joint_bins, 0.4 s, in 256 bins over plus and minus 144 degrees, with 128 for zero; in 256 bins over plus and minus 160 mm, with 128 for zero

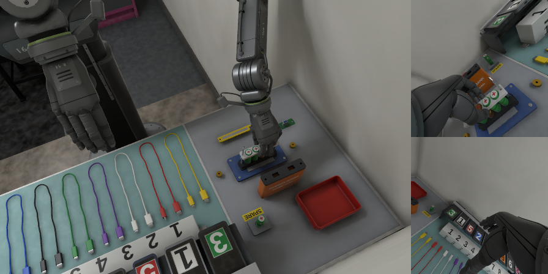R joints 137 5 -113 101 -84 67 -87, 468 75 379, 0 0 -100, 100 0 0, 81, tips 13 -10 103, 18 89 104, 3 90 105, -11 90 102, -24 88 86. L joints 54 79 -79 106 48 -39 46, 492 392 82, 0 0 -100, -100 0 0, 17, tips 13 -25 104, 20 -54 105, 5 -54 105, -8 -34 53, -18 -33 48. Torso joints 783. Base. Camera 805 147 774, -50 16 -85, 39 92 -6

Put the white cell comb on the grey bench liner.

128 128 128 128 128 128 128 255 128 128 128 128 128 128 128 128 128 128 128 128 128 128 128 129 129 129 130 130 126 126 8 128 128 128 128 128 128 128 128 128 128 128 127 129 127 126 128 128 128 128
